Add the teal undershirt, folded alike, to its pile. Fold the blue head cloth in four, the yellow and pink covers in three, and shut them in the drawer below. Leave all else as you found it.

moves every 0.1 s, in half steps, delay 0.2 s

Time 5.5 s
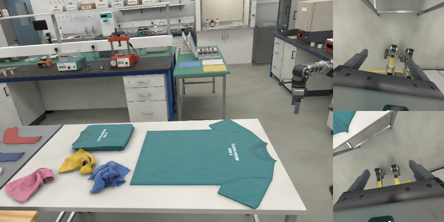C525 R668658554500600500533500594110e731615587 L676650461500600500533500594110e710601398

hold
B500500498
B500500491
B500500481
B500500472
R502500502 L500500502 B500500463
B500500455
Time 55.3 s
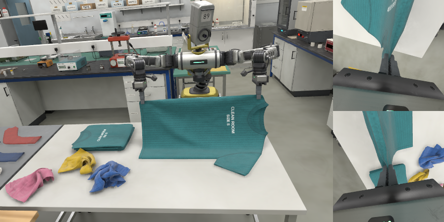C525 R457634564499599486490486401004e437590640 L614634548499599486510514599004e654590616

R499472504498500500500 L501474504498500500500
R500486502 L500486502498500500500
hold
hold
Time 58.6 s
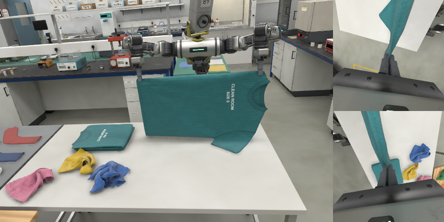C525 R457604566499599484490484402004e437565642 L614603550499599484510516598004e655565617

hold
hold
hold
R499488506496500501500 L501488504496500499500
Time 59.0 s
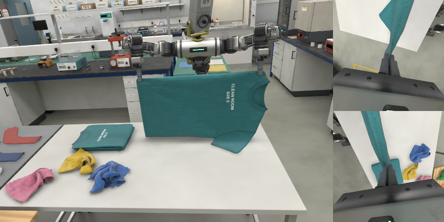C525 R457604566499599484490484402004e437565642 L614603550499599484510516598004e655565617

R500474510494500501500 L502476511494500501500
R500460518489500502500 L502460519489500502500
R504452523487500502500 L504452523487500502500
R503448525487500502500 L503450525487500502500
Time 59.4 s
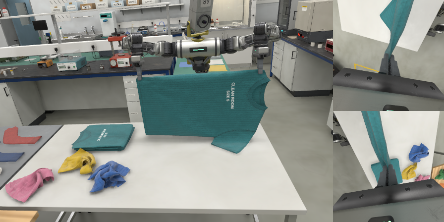C525 R457601567498598481490481402004e436565643 L614601551499598481510519598004e656565618

R503450527487500502500 L503450527487500502500
R503452529487500502500 L503452527488500500500
R503452529487502502500 L504452529488500500500
R502454531487500502500 L504456531487500502500
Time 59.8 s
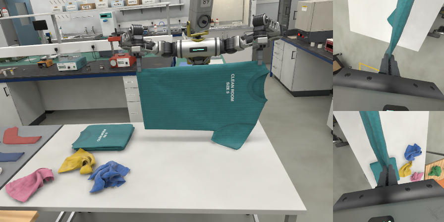C525 R458591572497596472491472404004e433563649 L615591556497596473510528596004e660563623

R504456531487500502500 L504458531487500502500e519492530
R504458533487500502500 L504460533487500502500
R502460533487500502500e490494533 L503460535487500502500
R501464535487500502500 L503462535487500502500
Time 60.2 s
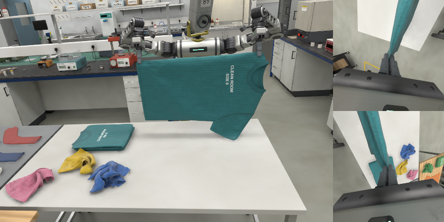C525 R459580579496593462491462408004e430562657 L616580564497593463509538592004e664561630

R503464537489500502500 L503464537489500502500
R505466540492500500500 L505466540490500500500
R505466540492500500500 L505466540490500500500
R504468544490500500500 L504466542492500500500
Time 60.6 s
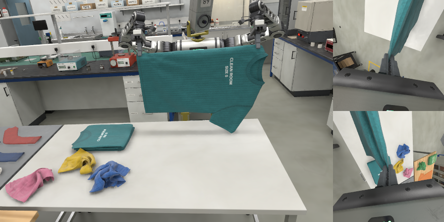C525 R459573586495589455491455411004e428562662 L616573570495589455509545589004e667561634

R503468545489500502500 L506470544492500500500
R503470547491500502500 L505470546490500500500
R505472546492500500500 L505472548489500502500
R506476544492500500500 L504476544492500500500
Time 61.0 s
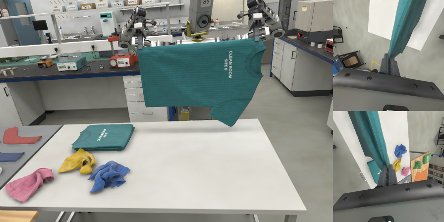C525 R460566595495586449491449414004e427563668 L617566579495586450509551586004e669561639

R503480537492500500500 L505480538494500501500
R503486529494500501500 L503486529496500501500
R502490521 L502490521496500501500
L502496511
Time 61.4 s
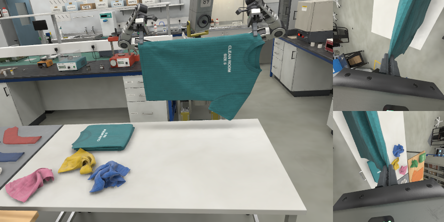C525 R461561605494583444492444418004e425564672 L618561589495583444508556582004e671562643

R500498502 L502498502
hold
hold
hold
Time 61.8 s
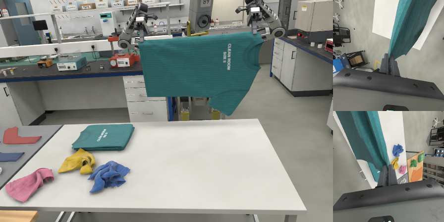C525 R461559607494582443492443418004e425564673 L619560592494582443508558581004e672562644

hold
hold
hold
hold
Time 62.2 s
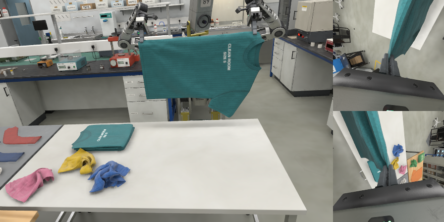C525 R461559607494582443492443418004e425564673 L619559592494582443508558581004e672562644

hold
hold
hold
hold
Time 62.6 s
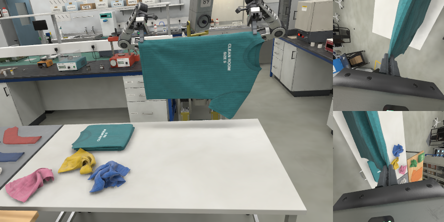C525 R461559607494582443492443418004e425564673 L619559592494582443508557581004e672562644

hold
hold
hold
hold
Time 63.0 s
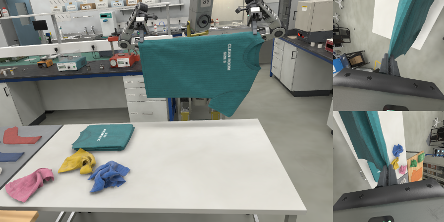C525 R461559607494582443492443418004e425564673 L619559592494582443508557581004e672562644

hold
hold
hold
hold
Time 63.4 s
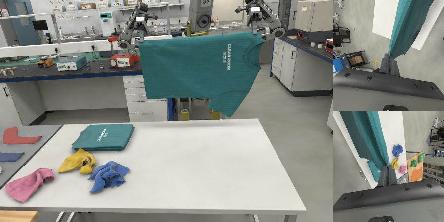C525 R461559607494582443492443418004e425564673 L619559592494582443508557581004e672562644

hold
hold
hold
hold
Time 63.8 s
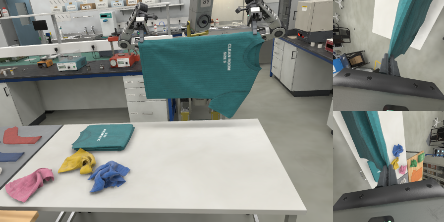C525 R461559607494582443492443418004e425564673 L619559592494582443508557581004e672562644

hold
hold
hold
hold
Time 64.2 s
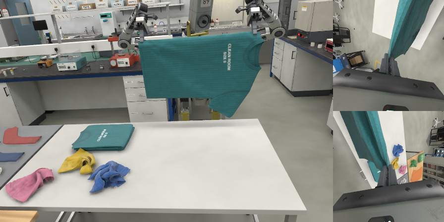C525 R461559607494582443492443418004e425564673 L619559592494582443508557581004e672562644

hold
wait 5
B495500500
B481500500
B465500500
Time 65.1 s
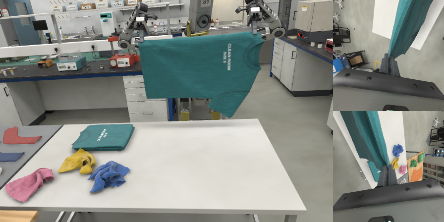C525 R461559607494582443492443418004e425564673 L619559592494582443508557581004e672562644

B454500500
B452500500
B459500500
R499502496 B473500500
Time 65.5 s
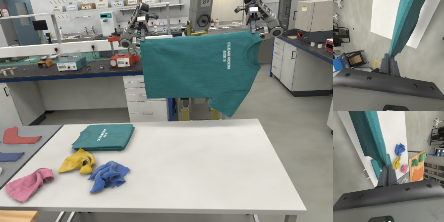C525 R463559623494582443492443418004e427564691 L620559607494582443508558581004e674562662

hold
hold
R499502494500500500500
hold
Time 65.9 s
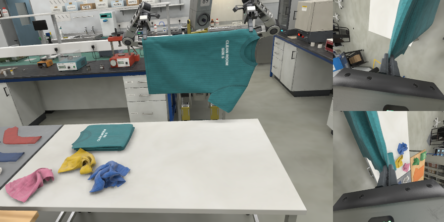C525 R464559633494582443492442419004e428564698 L621559617494582442508558581004e675562669

hold
hold
R498500498
hold
